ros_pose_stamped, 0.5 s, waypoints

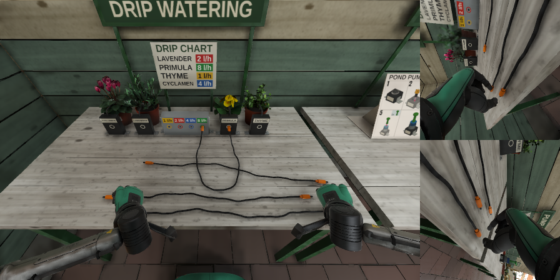R 322 -401 42, 0 -70 -71, 100 1 0, 11, tips 15 28 124, 15 65 126, 6 44 74, -10 40 66, -21 39 59. L 318 274 43, 0 71 -71, -100 1 0, 11, tips 15 -28 125, 15 -66 125, 6 -43 74, -10 -40 66, -21 -39 59. Base. Head 0 40. Camera 109 -1 539, 72 0 -69, -1 -100 0
right_pose: {position: {x: 0.3217, y: -0.4006, z: 0.0423}, orientation: {x: 0.652, y: 0.655, z: -0.268, w: 0.271}}
right_gripper: {position: 0.0110}
right_thumb: {thumb_x: 0.0146, thumb_y: 0.0283, thumb_z: 0.1240}
right_index: {index_x: 0.0149, index_y: 0.0651, index_z: 0.1258}
right_middle: {middle_x: 0.0064, middle_y: 0.0435, middle_z: 0.0738}
right_ring: {ring_x: -0.0103, ring_y: 0.0405, ring_z: 0.0658}
right_little: {little_x: -0.0213, little_y: 0.0395, little_z: 0.0591}
left_pose: {position: {x: 0.3181, y: 0.2736, z: 0.0426}, orientation: {x: -0.650, y: 0.656, z: 0.271, w: 0.271}}
left_gripper: {position: 0.0112}
left_thumb: {thumb_x: 0.0155, thumb_y: -0.0285, thumb_z: 0.1246}
left_index: {index_x: 0.0151, index_y: -0.0659, index_z: 0.1254}
left_middle: {middle_x: 0.0062, middle_y: -0.0434, middle_z: 0.0740}
left_ring: {ring_x: -0.0099, ring_y: -0.0399, ring_z: 0.0662}
left_little: {little_x: -0.0213, little_y: -0.0386, little_z: 0.0592}
base: {forward: 0.0000, left: 0.0000, turn_left: 0.000}
head: {pan: -0.005, tilt: 0.706}

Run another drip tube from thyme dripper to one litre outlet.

right_pose: {position: {x: 0.3187, y: -0.4015, z: 0.0314}, orientation: {x: 0.652, y: 0.655, z: -0.270, w: 0.270}}
right_gripper: {position: 0.0113}
right_thumb: {thumb_x: 0.0143, thumb_y: 0.0280, thumb_z: 0.1240}
right_index: {index_x: 0.0146, index_y: 0.0647, index_z: 0.1257}
right_middle: {middle_x: 0.0063, middle_y: 0.0436, middle_z: 0.0740}
right_ring: {ring_x: -0.0104, ring_y: 0.0405, ring_z: 0.0657}
right_little: {little_x: -0.0209, little_y: 0.0395, little_z: 0.0593}
left_pose: {position: {x: 0.3173, y: 0.2759, z: 0.0312}, orientation: {x: -0.652, y: 0.654, z: 0.274, w: 0.270}}
left_gripper: {position: 0.0117}
left_thumb: {thumb_x: 0.0156, thumb_y: -0.0285, thumb_z: 0.1246}
left_index: {index_x: 0.0145, index_y: -0.0660, index_z: 0.1252}
left_middle: {middle_x: 0.0061, middle_y: -0.0435, middle_z: 0.0743}
left_ring: {ring_x: -0.0100, ring_y: -0.0397, ring_z: 0.0658}
left_little: {little_x: -0.0206, little_y: -0.0388, little_z: 0.0588}
base: {forward: 0.0007, left: -0.0001, turn_left: 0.000}
